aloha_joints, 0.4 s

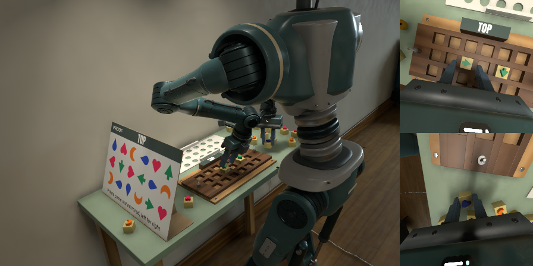R joints 30 59 -70 120 -132 77 130, 297 -241 46, 0 0 -100, 94 34 0, 28. L joints 71 4 -123 111 41 -89 -59, 306 19 63, 41 16 -90, 2 -99 -17, 45. Torso joints 460. Base. Camera -374 764 628, 68 -62 -40, -70 -71 -9
[1.235, 0.068, -2.139, 1.935, 0.723, -1.547, -1.024, 0.41, 0.520, 1.033, -1.217, 2.100, -2.300, 1.337, 2.277, 0.26, 0.460, 0.000, 0.000, 0.000]

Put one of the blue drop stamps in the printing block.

[1.432, 0.245, -2.106, 2.112, 0.778, -1.463, -1.215, 0.42, 0.595, 0.978, -1.151, 2.176, -2.228, 1.502, 2.412, 0.24, 0.459, 0.000, 0.000, 0.000]
